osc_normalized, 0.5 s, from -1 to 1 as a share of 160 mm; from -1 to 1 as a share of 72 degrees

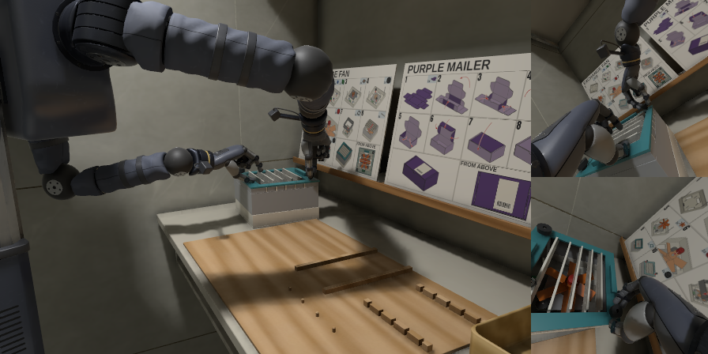R 647 -184 944, 0 0 -100, 85 53 0, 26, tips 14 27 124, 24 67 125, 7 67 125, -10 42 58, -22 41 52. L 524 -83 945, 70 -21 -69, -66 19 -73, 11, tips 15 -29 124, 15 -66 125, 6 -44 74, -10 -40 66, -21 -40 59. Base. Camera -275 -886 1189, 71 67 -22, 69 -73 -3

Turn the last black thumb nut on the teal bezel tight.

[0.009, -0.004, -0.001, -0.001, -0.001, 0.475, 0.63, 0.006, 0.024, 0.000, 0.000, -0.031, 0.000, 0.000, -0.035, 0.000, 0.000, -0.012, 0.038, 0.004, -0.014, 0.037, 0.000, 0.000, 0.000, 0.000, 0.000, 0.000, 0.34, 0.000, 0.000, 0.000, 0.000, 0.000, 0.000, 0.000, 0.000, 0.000, 0.000, 0.000, 0.000, 0.000, 0.000, 0.000, 0.000, 0.000, 0.000]
